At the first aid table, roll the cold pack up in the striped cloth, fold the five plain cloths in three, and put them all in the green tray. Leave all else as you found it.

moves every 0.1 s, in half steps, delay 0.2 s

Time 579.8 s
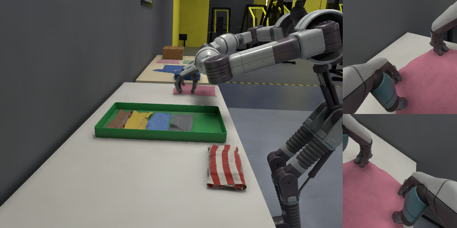C518 R535608753501600501400501508054t521521653i530595655m506595654e658526806 L528609703501600500599499485054t521479653i530405655m506405655e555553582

hold
R498502500 L500504500
R500508500 L500508500
R500512500 L500512500
R500512500 L500512500
R500510500 L500510500
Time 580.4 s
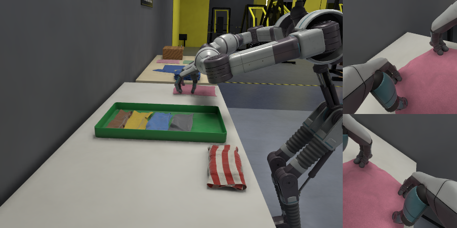C518 R535609753501600501400501508054t521521653i530594654m506595654e658526806 L528610702501600500599499485054t521479653i530405654m506405654e556554582

L500512500
R500510500
Ri501501500 L500510500
hold
Rt501500501 Li500499500
R500510500
Ri500501501
Rm500500501
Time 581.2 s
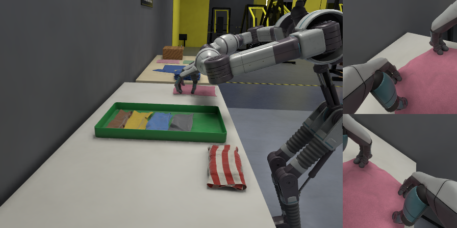C518 R535609753500600501400500508054t521521653i530595654m506595654e658527806 L529610702500600500599500485054t521479653i530405654m506405654e556554582

R502510500t500503500i500498500m500497500 L502510500t500497500i500503500m500503500
R504510501t500506500i500495500m500495500 L504508501t500495500i500504500m500505500
R506510499m500495500 L506508499
R508510500t500505500i500495500m500495500 L506510499t500496500i500504500m500504500
R508510500t501505500i500495500m500495500 L506510499t500496500i500504500m500504500
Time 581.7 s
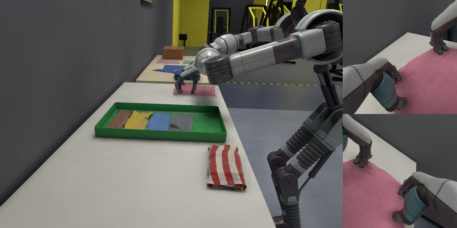C518 R535609753500600501400500508048t521524654i530592655m506592654e658526806 L529610702500600500599500485048t521477653i530407654m506408654e556555582

R508510502t501505500i500495500m500495500 L508508500i500504500m500504500
R508508502t501505500i500495500m500495500 L508508500t500497500i500504500m500504500
R510510500t501505500i500495500m500495500 L506510499t500497500i500504500m500504500
R510510500t500505500i500495500m500495500 L507508497t500497500i500504500m500504500
R508510500t500505500i500495500m500495500 L509508498t501497500i500504500m500504500
